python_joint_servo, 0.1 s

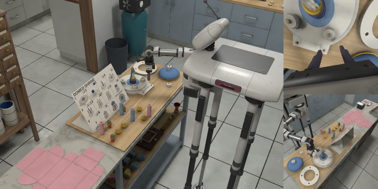R joints 79 94 -91 102 -87 88 -7, 688 -239 88, 0 0 -100, 50 -87 0, 57. Torso joints 667. Base. Camera -309 1522 1477, 41 -68 -61, -86 -52 0
arm.servo_j([1.383, 1.636, -1.588, 1.784, -1.513, 1.537, -0.124])
arm.gripper.move(0.057)
torso.move(0.667)
base.move(0.000, 0.000, 0.000)

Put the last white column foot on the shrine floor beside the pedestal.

arm.servo_j([1.520, 1.641, -1.569, 1.893, -1.500, 1.547, -0.397])
